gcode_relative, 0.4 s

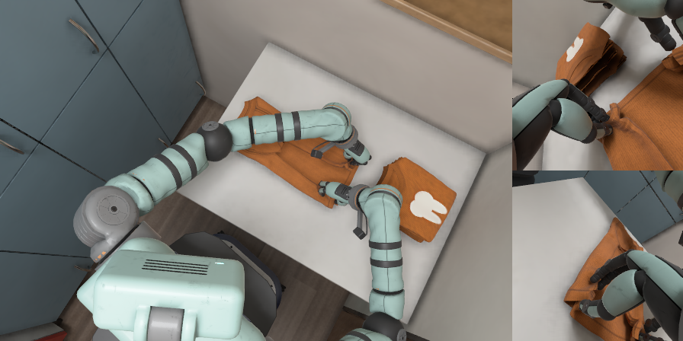R 466 -68 33, 0 0 -100, -9 100 0, 27, tips 13 20 104, 18 61 106, 3 59 105. L 586 -52 32, 5 -1 -100, -22 97 -2, 0, tips 12 -28 105, 18 -39 104, 3 -38 104. Base. Camera 189 -42 1146, 18 15 -97, 66 -75 0

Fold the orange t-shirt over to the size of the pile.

T1 G91 G1 X-0.5 Y3.4 Z11.5 A0.0 B-0.1 C-0.5 S27.1
T2 G91 G1 X-0.9 Y2.6 Z11.7 A-0.8 B-0.8 C0.0 S0.5
